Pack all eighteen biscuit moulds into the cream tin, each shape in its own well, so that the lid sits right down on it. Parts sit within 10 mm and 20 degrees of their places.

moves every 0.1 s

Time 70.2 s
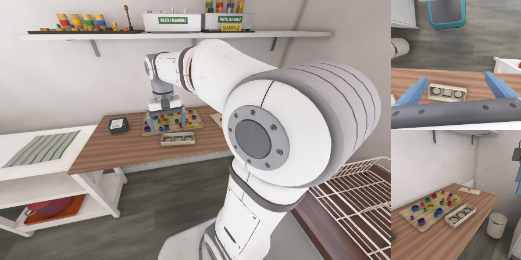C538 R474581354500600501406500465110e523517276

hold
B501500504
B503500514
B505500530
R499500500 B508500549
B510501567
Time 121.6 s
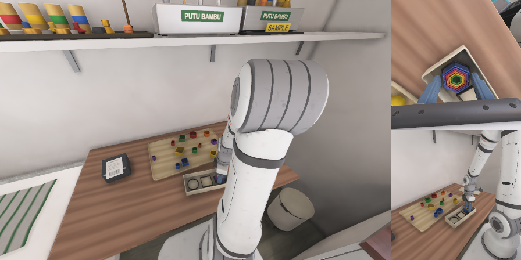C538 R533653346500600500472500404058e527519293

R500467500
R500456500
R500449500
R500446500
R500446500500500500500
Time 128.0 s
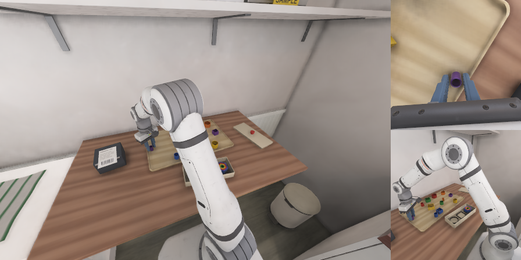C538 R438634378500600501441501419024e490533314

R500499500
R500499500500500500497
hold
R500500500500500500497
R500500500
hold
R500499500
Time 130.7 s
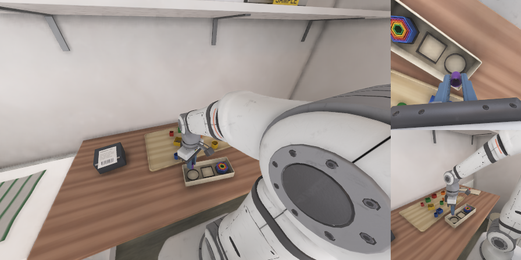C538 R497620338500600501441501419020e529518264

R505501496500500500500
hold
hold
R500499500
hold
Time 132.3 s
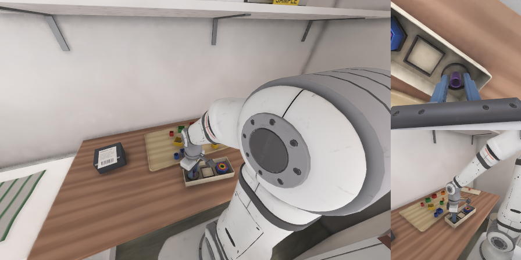C538 R498634338500600501441500419029e526517271

hold
hold
R500494500
R500488500
R501480503
R501477507
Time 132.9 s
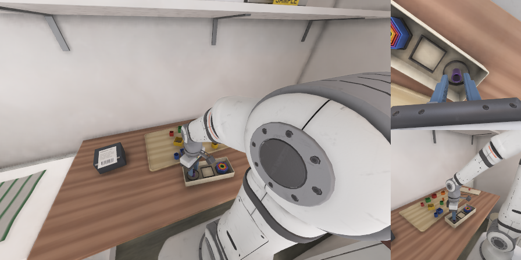C538 R499629338500600501441501419029e527517268

R503480522500499500500
R505486537500497500500
R508493551500496500500
R509497557500495500500
R510499560500494500500
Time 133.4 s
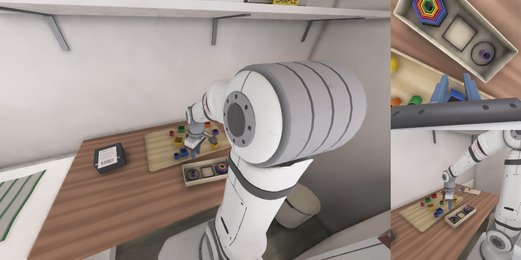C538 R502623360500600500446500416029e523517280

R510500561500493500500
R509501561501493500500
R509502560501494500500
R509504560501494499500
R509506558501494499500
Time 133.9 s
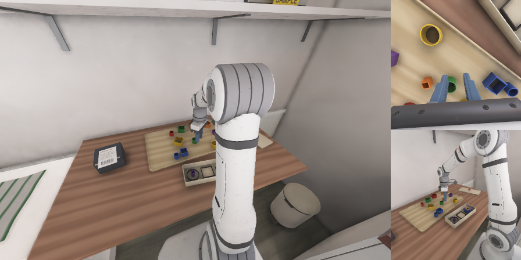C538 R506624390500600500456500410029e519523306

R508508551501494500500
R507508541501494500500
R505507528501495500500
R502504517501496500500
R501502508
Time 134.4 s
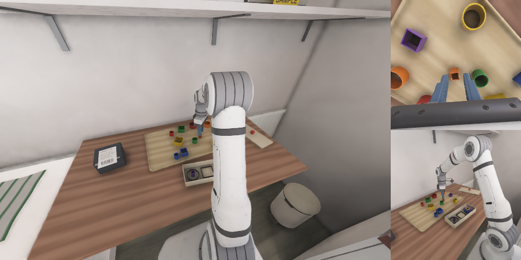C538 R508627406500600501464501407029e519530321

R500500502500499500500
R500500500
hold
hold
R500506500500499500500
R500512500500497500497
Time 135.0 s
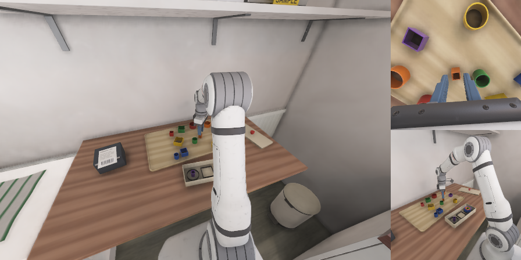C538 R508628406500600501464500407029e519530322

R500516500
R500513500
R500508499500500500497
hold
R500500500500500500497
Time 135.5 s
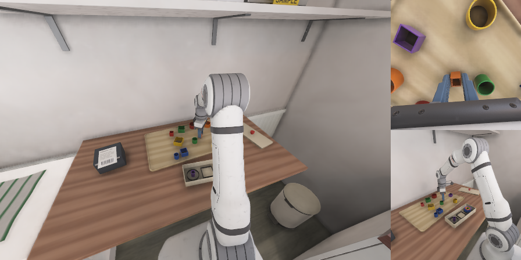C538 R508634406500600500467500406023e518532324

hold
R500500500500500500497
hold
hold
R500495500
R500488500
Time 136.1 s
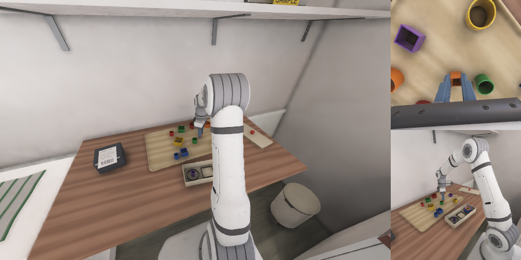C538 R508632406500600500467500406018e518531324

R500477499
R501470496
R502469484500497500500
R503474470500494500500
R505483454500491500500
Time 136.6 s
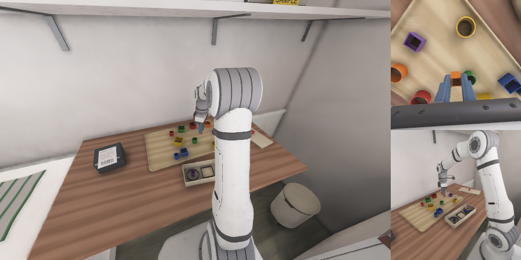C538 R509620398500600501471501404018e520526315

R506491446500488500500
R506497442500486500500
R506499442500486500500
R506500441500486500500
R506500441499486500500
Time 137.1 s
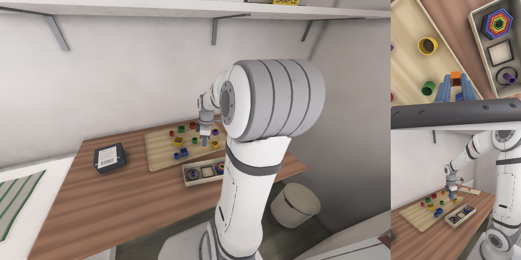C538 R513619369500600501495501400018e523518289

R506501442499486500500
R506502444499487500500
R505503451500487500500
R504502460500487500500
R503502474499488500500
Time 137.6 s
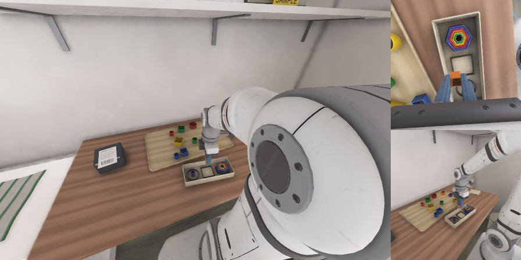C538 R515620345499600501518501402018e526517265

R502502484499491500500
R501501493
hold
hold
hold
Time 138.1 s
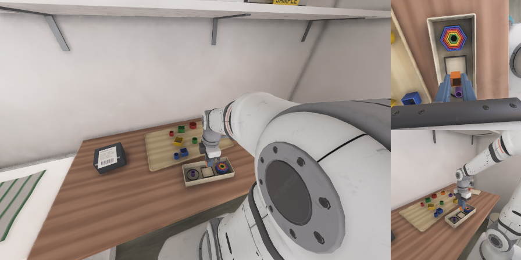C538 R516620342499600500523501403018e527518261

R500500500
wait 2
R500507500
R500515500500499500500
R500525499
R500531499
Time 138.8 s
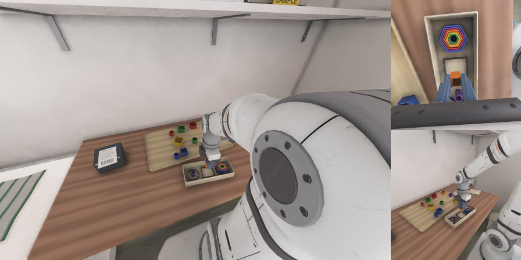C538 R516626342499600500524500403018e526517264

R500528499
R500519500500500500508
R500509500
hold
hold
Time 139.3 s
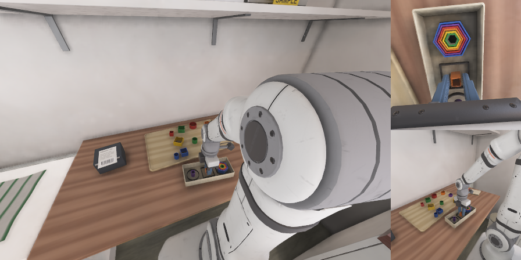C538 R516634342499600500524500403026e525517270

hold
hold
R500494500
R500487500
R498479502
R493477504500500500511
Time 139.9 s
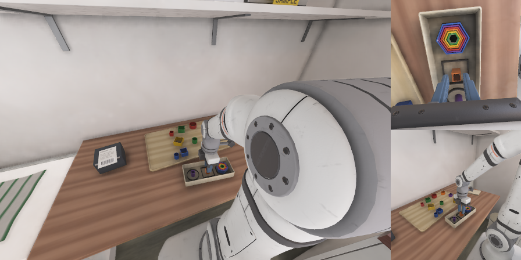C538 R515628342499600500524501403026e526517267

R479480512500502500500
R466487519500504500500
R454494526500506500500
R449499529500508500500
R446502530500510500500
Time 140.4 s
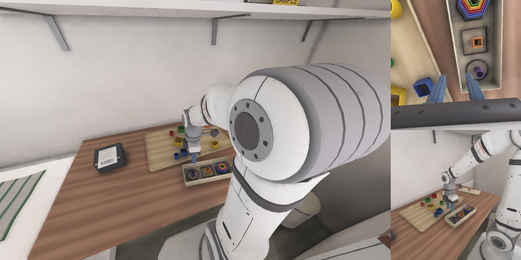C538 R496624353500600501515501401037e524517276

R448506530500510501500
R454508526500510501500
R462509521500509501500
R474507515500508501500
R485505509500506501500
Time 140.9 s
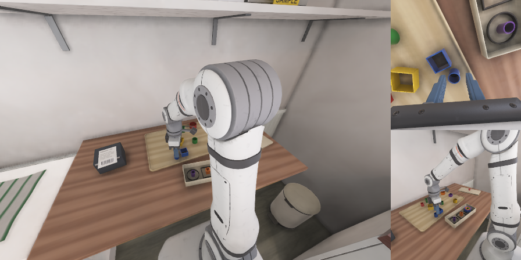C538 R477627363500600500500500400037e514520293

R493502504
hold
hold
R501500500
hold
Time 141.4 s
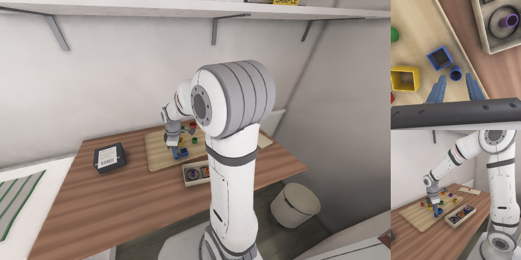C538 R476628364499600500498500400037e513520295

R501503500
R501509500
R501514500500500500497
R500516500
R500512500
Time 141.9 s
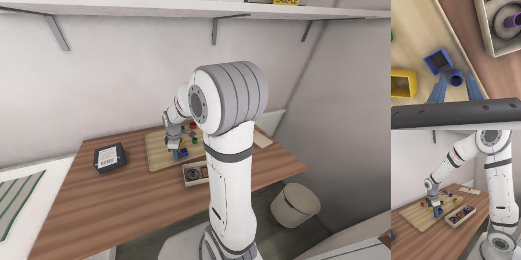C538 R476633364499600500498500400034e512521297

R500506500500500500497
hold
R500500500500500500497
R500500500
R500500500500500500497
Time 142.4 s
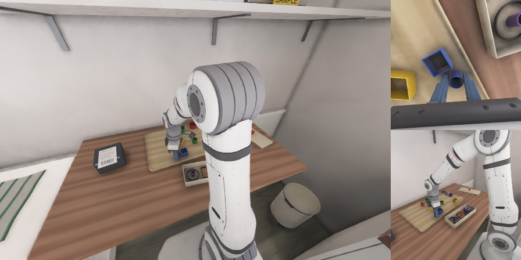C538 R476634364499600500498500400026e512521298

hold
R500500500500500500497
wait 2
R500495500
R500489500
R500478500
R501471498
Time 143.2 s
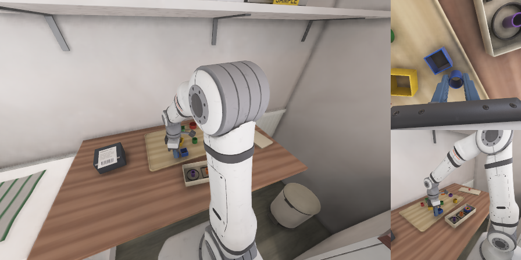C538 R476630364499600500498500400026e513520296

R507469492500502500500
R514473483500505500500
R524482472500509500500
R530491464500511499500
R534498460500512499500
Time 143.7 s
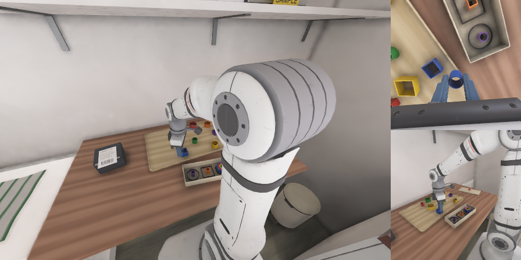C538 R484619354500600501488501401026e521517280

R533501461500513500500
R528503466499513500500
R522503473499512500500
R515503483499510499500
R510502490500508499500
